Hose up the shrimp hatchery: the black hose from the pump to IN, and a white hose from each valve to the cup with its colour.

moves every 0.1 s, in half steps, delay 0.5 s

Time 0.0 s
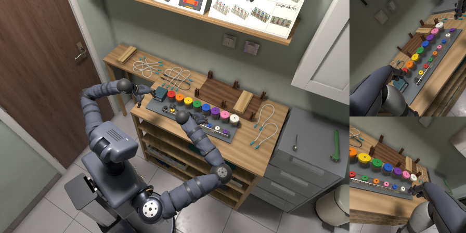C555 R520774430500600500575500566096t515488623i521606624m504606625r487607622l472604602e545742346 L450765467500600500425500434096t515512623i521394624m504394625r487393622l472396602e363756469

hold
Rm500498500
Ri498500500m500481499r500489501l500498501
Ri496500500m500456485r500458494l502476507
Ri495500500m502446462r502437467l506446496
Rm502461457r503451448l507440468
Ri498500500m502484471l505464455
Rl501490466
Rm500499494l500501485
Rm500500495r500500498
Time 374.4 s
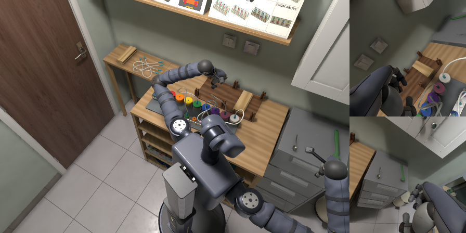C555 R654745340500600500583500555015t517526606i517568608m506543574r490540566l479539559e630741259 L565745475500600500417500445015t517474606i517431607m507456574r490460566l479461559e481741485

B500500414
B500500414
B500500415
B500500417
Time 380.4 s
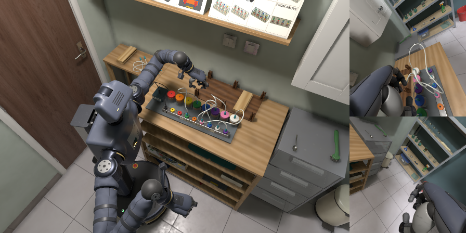C555 R508745319500600500600500492015t517526606i517568608m506543574r490540566l479539559e444741271 L521745481500600500400500508015t517474606i517431607m507456574r490460566l479461559e457741542

R498500498 B500500544
L502500498 B500500533
R500500496 B500500522
R500500496
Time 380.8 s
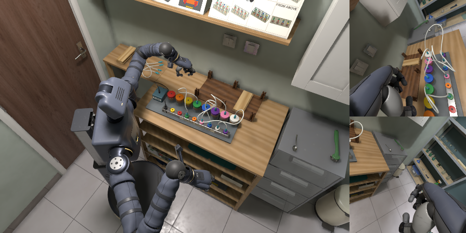C555 R527745345499600500599501516015t517526606i517568608m506543574r490540566l479539559e472741282 L501745505500600500401500485015t517474606i517431607m507456574r490460566l479461559e428741549

R500500496 L502500496
hold
hold
hold
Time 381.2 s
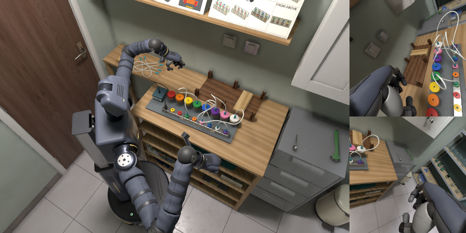C555 R532745358500600500597500526015t517526606i517568608m506543574r490540566l479539559e484741289 L490745514501600500403501474015t517474606i517431607m507456574r490460566l479461559e414741550

hold
E501499
E514495
E541487
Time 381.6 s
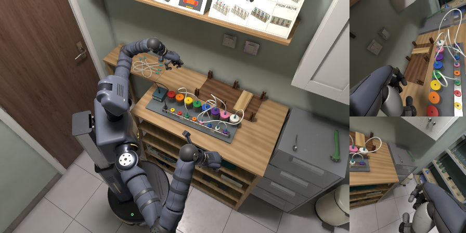C555 R533745357500600500597500526015t517526606i517568608m506543574r490540566l479539559e484741289 L490745514500600500403500474015t517474606i517431607m507456574r490460566l479461559e414741550

E575476
E607465
E630457
E641453
E639454
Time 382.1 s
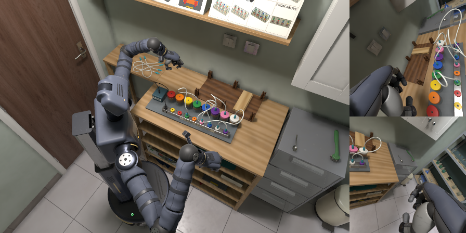C555 R533745357500600500597500526015t517526606i517568608m506543574r490540566l479539559e484741289 L490745514500600500403500474015t517474606i517431607m507456574r490460566l479461559e414741550

E623459
E596468
E559480
hold
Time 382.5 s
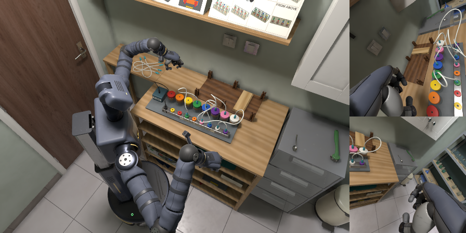C555 R533745357500600500597500526015t517526606i517568608m506543574r490540566l479539559e484741289 L490745514500600500403500474015t517474606i517431607m507456574r490460566l479461559e414741550

hold
hold
hold
hold
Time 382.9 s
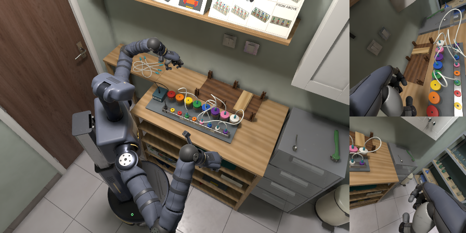C555 R533745357500600500597500526015t517526606i517568608m506543574r490540566l479539559e484741289 L490745514500600500403500474015t517474606i517431607m507456574r490460566l479461559e414741550

hold
L487504516500492500500t500497500i500503500
L474508535497482499500t500498500r500500499
L459512557497472499500t501491497i501508497m500500498r500500497l500500498
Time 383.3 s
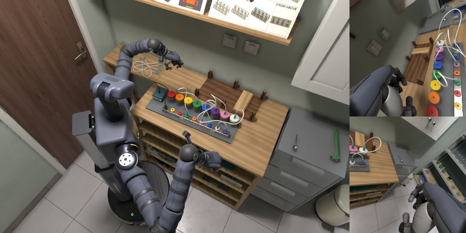C555 R533745357500600500597500526015t517526606i517568608m506543574r490540566l479539559e484741289 L490745514500600500403500474015t517474606i517431607m507456574r490460566l479461559e414741550

L448516572497466499500t500499499i500502499m499500500r500500499l501500500
L438522585495458498500t501494498i501507497m500500498r500500499l501500499
L433526594495452498500t500503502i499497502m500500501r500500502l500500501
L429532600497450497500
L429536600497452497500i499496502m500500502e397504463
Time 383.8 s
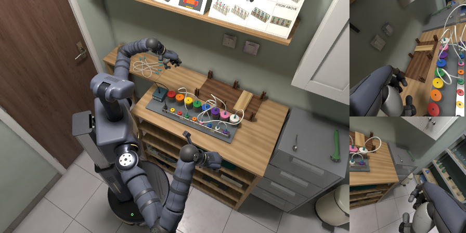C555 R533745357499600500597500526015t517526606i517568608m506543574r490540566l479539559e484741289 L484747523501600499408501460007t517468605i518437606m506456573r490460564l478461558e406742550

L429542600497452497500e409506460
L430544597498452496500
L432550594498452496500
L433554594498452496500
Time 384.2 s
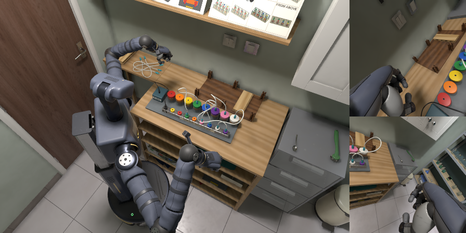C555 R533745357499600500597500526015t517526606i517568608m506543574r490540566l479539559e484741289 L470753543504600496428500431009t517470606i518435607m506456574r490460566l479461559e383743545

L435558593500452496500e454500468
L436562590500454496500e465504474
L437568588500456496500
L439570587500456496500
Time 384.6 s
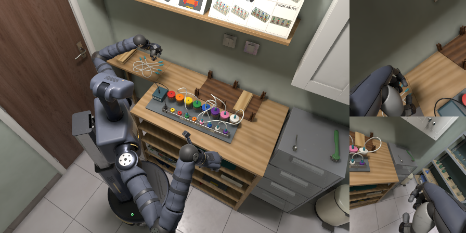C555 R532745358500600500597500526015t517526606i517568608m506543574r490540566l479539559e484741289 L457762561508600495452500412010t517471606i517435608m506456574r490460566l478461559e366744536

L440572584500458496500
L445572580500460496500
L452566571500464496500
L460558558501470497500e508508508
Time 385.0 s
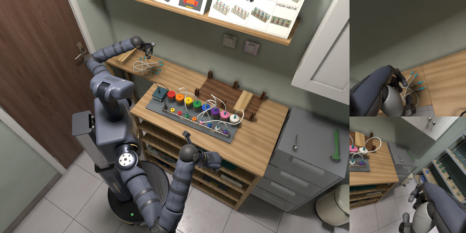C555 R532745357500600500597500526015t517526606i517568608m506543574r490540566l479539559e484741289 L443775581512599498484500401010t517471606i517435608m506456574r490460566l478461559e358744530

L469546546502476499500e508510508
L481532532504484498500
L492516517502492499500
hold
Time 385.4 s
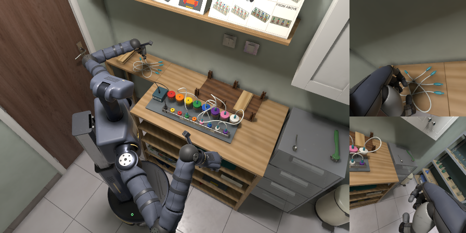C555 R532745358500600500597500526015t517526606i517568608m506543574r490540566l479539559e484741289 L430792599516599502516499401010t517471606i517435608m506456574r490460566l478461559e357743529

hold
L499500498
L503502501
L515510509504500500500
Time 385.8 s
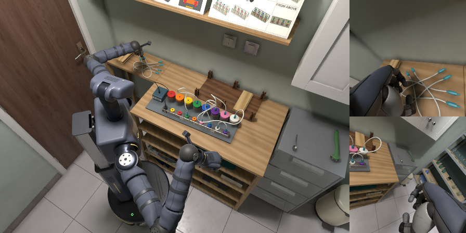C555 R533745358500600500597500526015t517526606i517568608m506543574r490540566l479539559e484741289 L426798605517598504526500403010t517471606i517435608m506456574r490460566l478461559e359744531

L532520519506500499500
L551536528509502501500
L565548535513502499500
L574562540514502498500
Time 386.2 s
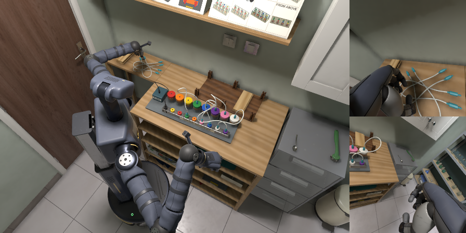C555 R532745357500600500597500526015t517526606i517568608m506543574r490540566l479539559e484741289 L427798605517598505526500403010t517471606i517435608m506456574r490460566l478461559e359744531

L574572542515502500500
L566574537513502501500
L554570529511502500500
L537558521508500499500
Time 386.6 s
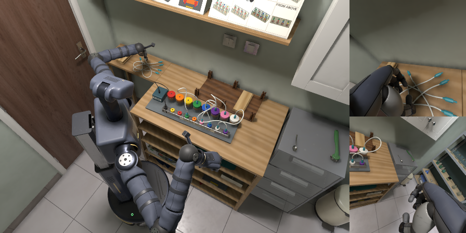C555 R533745357500600500597500526015t517526606i517568608m506543574r490540566l479539559e484741289 L438806612517598512525507403010t517471606i517435608m506456574r490460566l478461559e368745537

L523542514506500499500
L511522506
L503506501502500499500
hold
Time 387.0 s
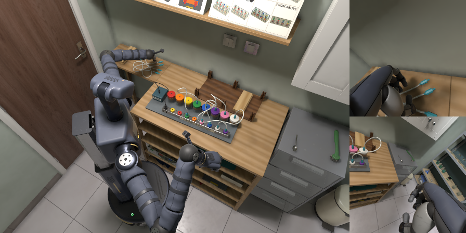C555 R533745358500600500597500526015t517526606i517568608m506543574r490540566l479539559e484741289 L450820619517597519523515404010t517471606i517435608m506456574r490460566l478461559e384747545

hold
L500500500
hold
hold
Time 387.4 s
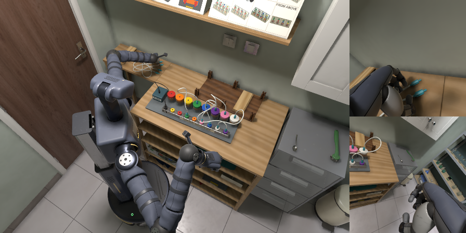C555 R533745358500600500597500526015t517526606i517568608m506543574r490540566l479539559e484741289 L453826621518596522524517404010t517471606i517435608m506456574r490460566l478461559e390748547

L499500503
hold
L500500500
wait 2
L503514503
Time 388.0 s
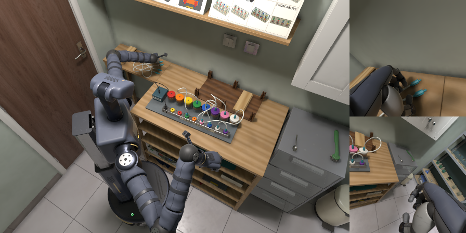C555 R533745357500600500597500526015t517526606i517568608m506543574r490540566l479539559e484741289 L453826621518596522524517404010t517471606i517435608m506456574r490460566l478461559e390748547

L506530508501502497500
L509542511501504497500
L511546511
L509536507
L505524502
L503512492
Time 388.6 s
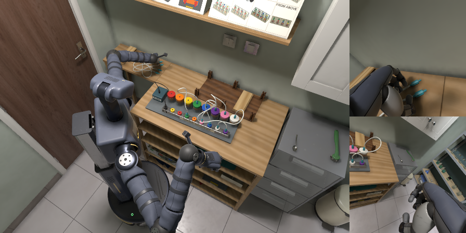C555 R532745357500600500597500526015t517526606i517568608m506543574r490540566l479539559e484741289 L454828622518596522523517404010t517471606i517435608m506456574r490460566l478461559e392749548

L501506487
L502502488
hold
Lt500501501
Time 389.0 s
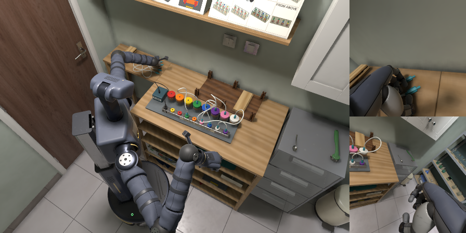C555 R533745358500600500597500526015t517526606i517568608m506543574r490540566l479539559e484741289 L456836624519596522522517404010t517471606i517435608m506456574r490460566l478461559e398751549

hold
Lt500497500i501504500
L500502504t500496500i501505500
L499504507t500496500
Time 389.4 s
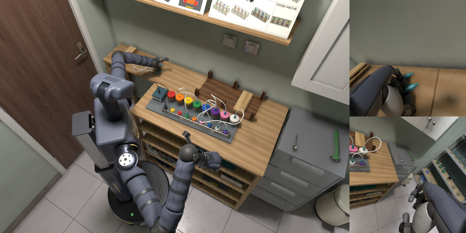C555 R532745357500600500597500526015t517526606i517568608m506543574r490540566l479539559e484741289 L456837622519596522522518404010t518470606i517435608m506456574r490460566l478461559e398751549

L499504507i500505500
Lt500498500i500505500
Lt500499500i500502500
Lt500496498i501505497m500500499r500500499l500500499
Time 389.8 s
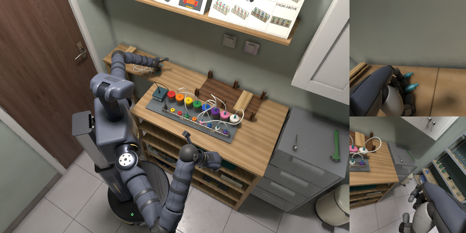C555 R532745357500600500597500526015t517526606i517568608m506543574r490540566l479539559e484741289 L456837622519596522522517404006t518468606i518438608m506456574r490460566l478461559e398751549

Lt501489494i502511493m500500497r500500497l501500497
Lt502484491i504516490
L500498500t501487493i503513492m500500497r500500497l501499497
L499480498501500497500t500490495i502511494m500500497r500500497
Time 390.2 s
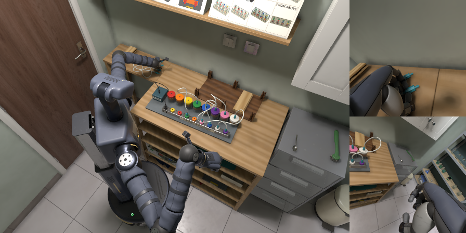C555 R532745357500600500597500526015t517526606i517568608m506543574r490540566l479539559e484741289 L456837623519596522522517404002t518466606i518441608m506456574r490460566l478461559e398751549

L497456497500500496500t500493497i502508496m500500497r500500497l500500498
L491436495501500487500m500500497r500500497l500500498
L485426491501498478500m500500497r500500497l500500498
Re502500499 L482420488502496469500i501509495m500500497l500499498e420488475
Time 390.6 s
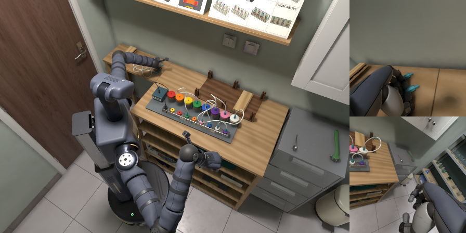C555 R533745357500600500597500526015t517526606i517568608m506543574r490540566l479539559e484741289 L456838623519596522522517404001t518465605i518442607m506456571r490460563l479460556e398751549

L479420485503496462500m500500497r500499498l500499498
L475424482504494459500t501490495i502511494m500500497
L471426484504492459500t501488494i502512493m500499498r499499498l500499499
L474424485507490460500t501487493i502514492r499499499
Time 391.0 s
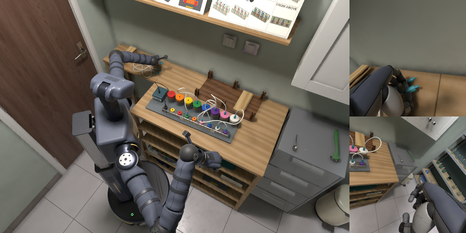C555 R533745358499600500597500526015t517526606i517568608m506543574r490540566l479539559e484741289 L455828622526594523523517404001t518465606i519442608m507456568r490460560l479460554e388747547

L476424484506488463500t502485491i503515490m500499499
L478424483507486466500t501489494i502512493r500499499l500500499
L478424483509484470500
L480422484508482473500t501493496i502508495r500499499
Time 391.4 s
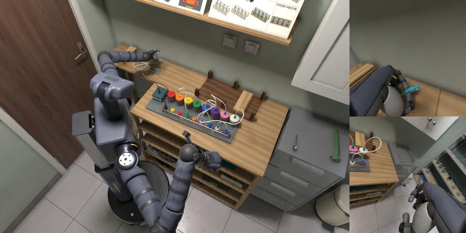C555 R532745358500600500597500526015t517526606i517568608m506543574r490540566l479539559e484741289 L451811619549583527531512406001t518465606i520442608m507456564r490459557l478459552e371747539

L481422486507482475500t501491496i502510495
L485422489508482477500t501489494i502511493r500499500
L485422491509482481500t501490495i502510494
L488420492508482483500t500492496i502509495
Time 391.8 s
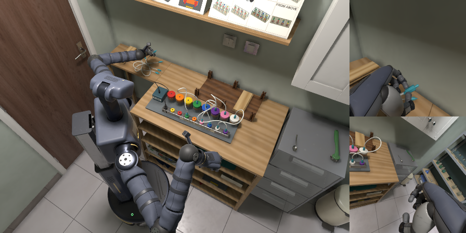C555 R532745357500600500597500526015t517526606i517568608m506543574r490540566l479539559e484741289 L447794616566566536543507410001t518465606i518443608m507455563r490458556l478458551e359749531

L490420491507482486500t500493497i501508496e497512497
L492420492507482486500t500492496i501509495
L496418495508484488500t501492496
L498420496507484491500t501493497i502508495
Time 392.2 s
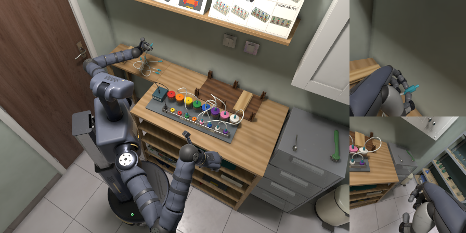C555 R532745357500600500597500526015t517526606i517568608m506543574r490540566l479539559e484741289 L443774613570550551557503418001t518465606i518443608m507455562r490457556l478458550e355751527

L497424497505486491500
L497436497504488494500
L497452499505490496500
L500474500
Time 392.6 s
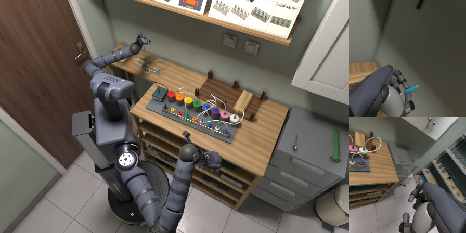C555 R532745357500600500597500526015t517526606i517568608m506543574r490540566l479539559e485742289 L440759612568541561566501425001t518465606i518443608m507455562r490457556l478458550e355753528

L500490500
Lt501492496i501509494
Lt501490495i501511493
Lt501488494i502512492
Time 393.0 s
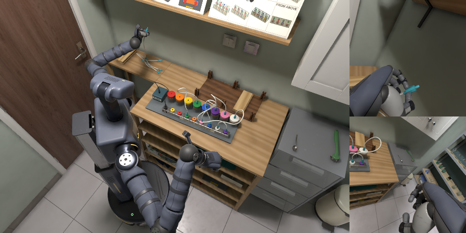C555 R533745358500600500597500526015t517526606i517568608m506543574r490540566l479539559e485742289 L440744612564535569573500432002t518465606i519443608m507455562r490457556l478458550e359752531

Lt501486493i503514491
Lt502486492
Lt502484491i501516489
Lt502483490i502517488
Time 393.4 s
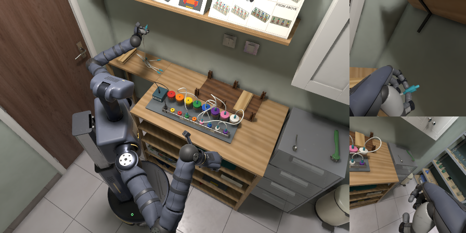C555 R533745358500600500597500526015t517526606i517568608m506543574r490540566l479539559e485742289 L440741612563534570574500433001t518465606i518443608m507455562r490457556l478458550e359752531

hold
hold
hold
hold
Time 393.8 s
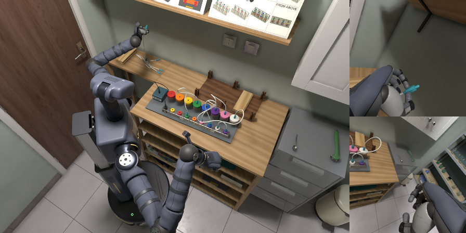C555 R533745358500600500597500526015t517526606i517568608m506543574r490540566l479539559e485742289 L440741612563534570574500433001t518465606i519443608m507455562r490457556l478458550e359752531

hold
hold
hold
hold
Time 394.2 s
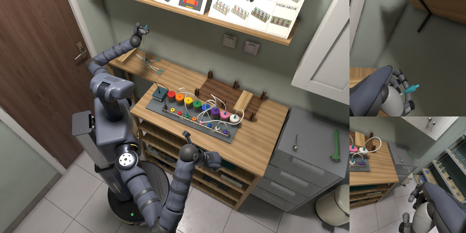C555 R533745358500600500597500526015t517526606i517568608m506543574r490540566l479539559e485742289 L440741612563534570574500433001t518465606i520443608m507455562r490457556l478458550e359752531

hold
hold
hold
hold
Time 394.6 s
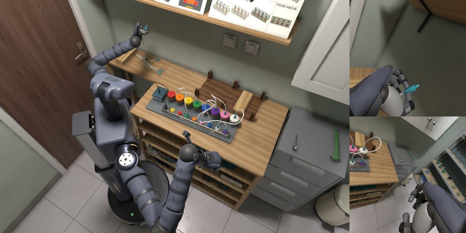C555 R533745358500600500597500526015t517526606i517568608m506543574r490540566l479539559e485742289 L440741612563534570574500433001t518465606i520443608m507455562r490457556l478458550e359752531

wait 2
L518500490
L536500482499504503500
L553498475501506506500
L559498470501508508500t502485492i502515489
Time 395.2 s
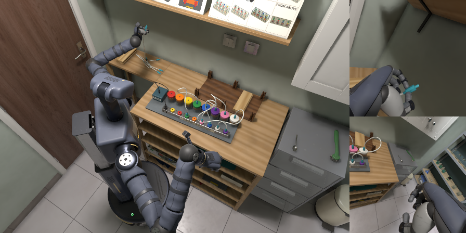C555 R533745358500600500597500526015t517526606i517568608m506543574r490540566l479539559e485742289 L440741612563534570574500433001t518465606i520443608m507455562r490457556l478458550e359752531

L565498468501508506500t502490495i501512493r500499499
L563498469501508506500t502494497i501508495m500500499
L563500469502508506500i501508495
L563500469502508506500t501493497
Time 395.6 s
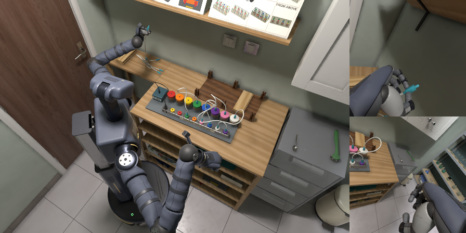C555 R532745358500600500597500526015t517526606i517568608m506543574r490540566l479539559e485742289 L448741608564536568572502431001t518465606i520443608m507455562r490457556l478458550e362751534

L565500468501508506500m500500501
L563498469501506506500
L563498469501506506500
L563498469503508507500
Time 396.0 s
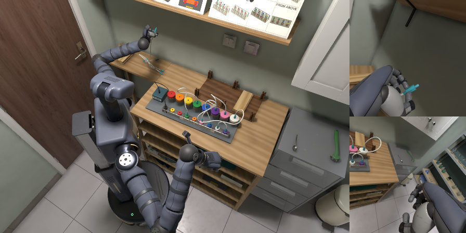C555 R532745358500600500597500526015t517526606i517568608m506543574r490540566l479539559e485742289 L461741601566538565568506427002t519466606i518443608m507455562r490456555l478458550e370748539

L565500468503508507500
L563500469502508506500
L565500468502508506500
L562498467502508506500
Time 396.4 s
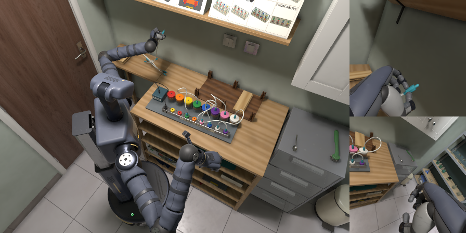C555 R533745358500600500597500526015t517526606i517568608m506543574r490540566l479539559e485742289 L473741595567540562564509424002t519466606i518443608m507455563r490456555l478458550e381747544

L562498467502508506500
L563498469502506506500
L565500468502506506500
L561500470502506506500e557490502
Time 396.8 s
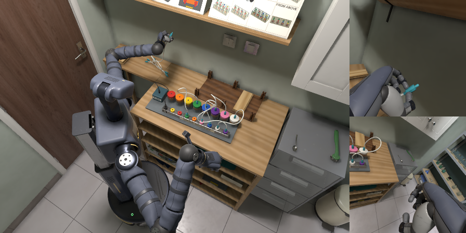C555 R533745358500600500597500526015t517526606i517568608m506543574r490540566l479539559e485742289 L487741589569542559559514421002t519466606i518443608m507455563r490456555l478458550e392746548

L552498474502506506500
L539496479502506504500
L521500489
hold
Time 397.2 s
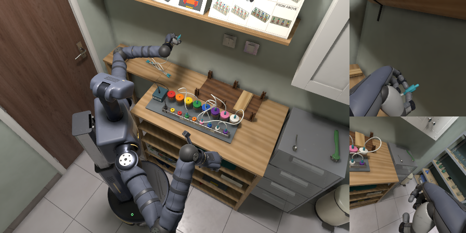C555 R532745358500600500597500526015t517526606i517568608m506543574r490540566l479539559e485742289 L501741582570544556554518418002t519466606i518443608m507455563r490456555l478458550e405745550

hold
hold
hold
L499500498
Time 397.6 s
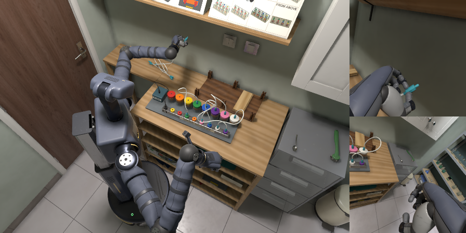C555 R533745357500600500597500526015t517526606i517568608m506543574r490540566l479539559e485741289 L509741577571546554551520416002t519466606i518443608m507455563r490456555l478458550e413743550

hold
hold
L489496485500504500500
L477494466500508500500
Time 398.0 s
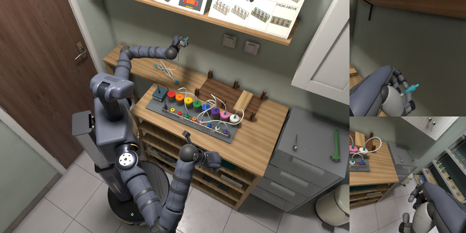C555 R533745358500600500597500526015t517526606i517568608m506543574r490540566l479539559e485741289 L509741578571546554551520416002t519466606i518443608m507455563r490456555l478458550e413743550

L467490453500512500500
L462486447500514500500t500493497r500501500
L461484445500516500500t499492496i502509494
L462484447501516502500t499490495i502511493
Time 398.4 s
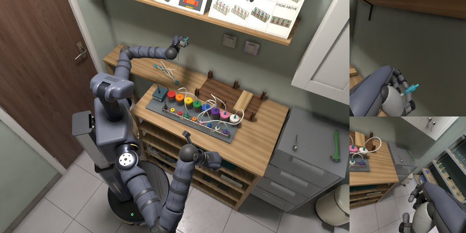C555 R533745358500600500597500526015t517526606i517568608m506543574r490540566l479539559e485741289 L509741576571546553550520416002t519466606i518443608m507455563r490456555l478458550e412744550

L463480448501516502500t500488494i502512492
L463478448498518501500t501486493i503514491
L464472450498518501500t502485492i502515489
L465464454500518500500t502486493i497513491
